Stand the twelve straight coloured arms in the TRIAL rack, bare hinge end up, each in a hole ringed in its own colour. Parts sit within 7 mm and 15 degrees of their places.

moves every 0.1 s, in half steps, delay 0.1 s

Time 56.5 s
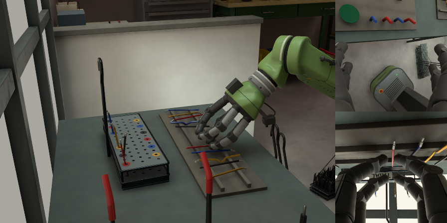C521 R520584430428568487517500402008t518488646i518512647m482512646r482488646e634573453 L591559322452581533494459591126t518574647i518426647m482426647r482574647e669551344

R503504500
hold
hold
Rt500501500i500497500m500498500r500502500
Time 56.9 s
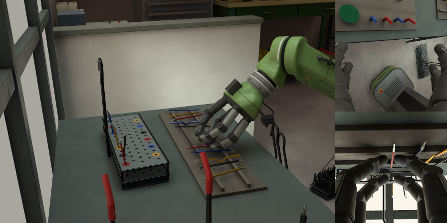C521 R520585430429568483523500403008t518488646i518512647m482512646r482488646e634573453 L591559322452581533494459591126t518574647i518426647m482426647r482574647e669551344

Rt500504500i500495500m500496500r500504500
Ri500495500m500496500
Rt500504501i500495500m500495500r500504500
Rt500502500i500498499m500495500r500504500
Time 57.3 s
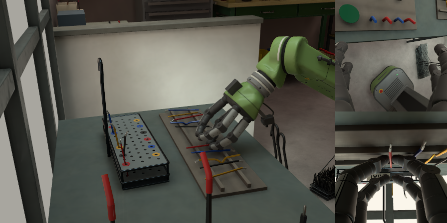C521 R520585430429568483523500403003t518490646i518509647m482509646r482491646e634573453 L591559322452581533494459591126t518574647i518426647m482426647r482574647e669551344

Rt500501500i500497499m500499500r500501500
Rt500502498i500495497m500497498r500503498
Rt500504498i500493498m500496498r500504498
Ri500494498
